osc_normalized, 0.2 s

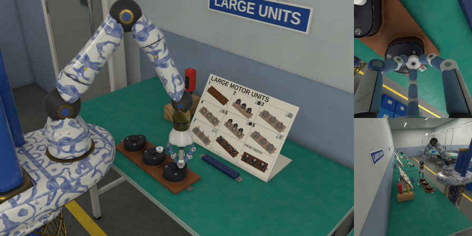R 375 -212 76, 0 0 -100, 29 -96 0, 24, tips 0 -19 146, 18 11 146, -18 10 147. Base. Camera -342 -933 871, 60 62 -51, 72 -69 1

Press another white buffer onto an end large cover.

[0.034, 0.030, -0.014, 0.000, 0.000, 0.000, 0.87, 0.000, 0.000, 0.000, 0.000, 0.000, 0.000, 0.000, 0.000, 0.000, 0.000, 0.000, 0.000]
